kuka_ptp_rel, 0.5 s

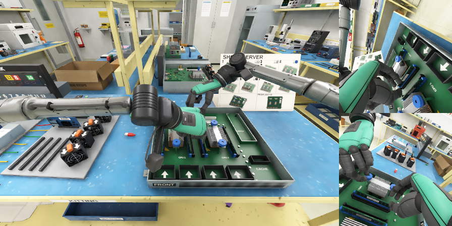R joints 100 36 -91 64 138 -79 -59, 551 -103 127, -26 17 -95, 5 99 16, 9, tips 15 35 124, 24 59 125, 6 59 126, -10 41 65, -22 40 58. L joints 102 37 -92 123 64 -48 -4, 444 -63 121, 52 -3 -86, 2 100 -3, 9, tips 15 -35 124, 24 -59 125, 6 -59 126, -10 -40 66, -21 -39 59. Torso joints 219. Base. Camera 158 0 431, 79 0 -62, 0 -100 0

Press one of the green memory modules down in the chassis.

R: PTP_REL {A1 0.24, A2 0.04, A3 -0.02, A4 -0.28, A5 0.18, A6 -0.69, A7 -0.12}
R: GRIP(8.9)
R: SET_ring({ring_x 0.0, ring_y -1.0, ring_z 0.6})
R: SET_little({little_x -0.4, little_y -1.1, little_z 0.8})
L: PTP_REL {A1 0.50, A2 0.04, A3 0.40, A4 -0.30, A5 2.14, A6 -0.55, A7 -1.25}
L: GRIP(9.3)
